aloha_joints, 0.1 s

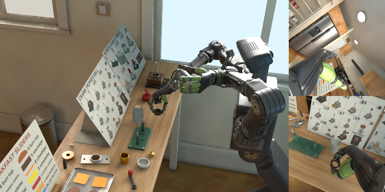R joints 93 57 -101 120 55 -50 84, 482 -138 59, 0 38 -93, 100 1 0, 31, tips 15 23 124, 24 69 125, 6 70 125, -10 40 59, -21 40 54. L joints 9 147 53 140 -109 109 16, 321 252 536, 98 12 17, 13 -99 -9, 96, tips 15 12 123, 21 -106 124, 4 -106 125, -13 -107 122, -28 -104 102. Torso joints 395. Base. Camera 147 1515 1291, 20 -80 -56, -97 -24 1
[0.154, 2.559, 0.920, 2.439, -1.896, 1.905, 0.276, 1.00, 0.015, 0.012, 0.123, 0.021, -0.106, 0.124, 0.004, -0.106, 0.125, -0.013, -0.107, 0.122, -0.028, -0.104, 0.102, 1.617, 1.000, -1.764, 2.100, 0.964, -0.867, 1.468, 0.33, 0.015, 0.023, 0.124, 0.024, 0.069, 0.125, 0.006, 0.070, 0.125, -0.010, 0.040, 0.059, -0.021, 0.040, 0.054, 0.395, 0.000, 0.000, 0.000]

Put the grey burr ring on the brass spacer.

[0.154, 2.559, 0.920, 2.438, -1.895, 1.905, 0.276, 1.00, 0.015, 0.012, 0.123, 0.021, -0.106, 0.124, 0.004, -0.106, 0.125, -0.013, -0.107, 0.122, -0.028, -0.104, 0.102, 1.664, 1.085, -1.731, 2.099, 1.026, -0.931, 1.463, 0.17, 0.016, 0.037, 0.121, 0.023, 0.062, 0.124, 0.006, 0.064, 0.123, -0.010, 0.041, 0.058, -0.021, 0.040, 0.053, 0.395, 0.000, 0.000, 0.000]
